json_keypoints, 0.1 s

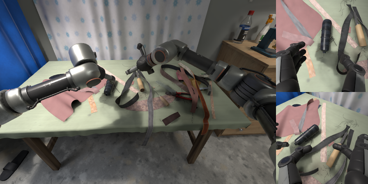R 765 -124 142, 65 45 -61, 58 -81 1, 54, tips 0 -36 134, 23 98 133, 0 36 137, -23 102 130. L 717 55 118, 58 -11 -81, -19 -98 -1, 91, tips 0 55 145, 23 -54 147, 0 -53 147, -23 -54 147. Base. Head -12 38. Camera 135 -17 484, 77 -16 -62, -21 -98 0
{"right": {"points": [687.5, -178.1, 215.6, 744.0, -93.5, 142.1, 786.8, -153.7, 142.8], "thumb": [0.0, -35.6, 133.8], "index": [23.0, 98.0, 133.2], "middle": [0.0, 36.0, 137.5], "ring": [-23.0, 102.2, 129.6]}, "left": {"points": [647.0, 68.0, 215.2, 706.2, 0.9, 118.0, 727.0, 109.8, 118.7], "thumb": [0.0, 55.3, 145.3], "index": [23.0, -53.9, 146.6], "middle": [0.0, -53.3, 146.9], "ring": [-23.0, -53.8, 146.7]}, "base": [0.0, 0.0, 0.000], "head": [-0.207, 0.663]}

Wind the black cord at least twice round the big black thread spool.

{"right": {"points": [652.6, -201.7, 236.0, 701.6, -107.4, 162.1, 758.1, -186.1, 162.7], "thumb": [0.0, -48.6, 144.8], "index": [23.0, 102.8, 128.6], "middle": [0.0, 48.0, 146.5], "ring": [-23.0, 101.9, 130.0]}, "left": {"points": [609.8, 95.0, 236.0, 679.7, 26.3, 146.8, 698.7, 137.0, 147.1], "thumb": [0.0, 56.3, 145.2], "index": [23.0, -54.5, 146.5], "middle": [0.0, -53.9, 146.8], "ring": [-23.0, -53.7, 146.5]}}
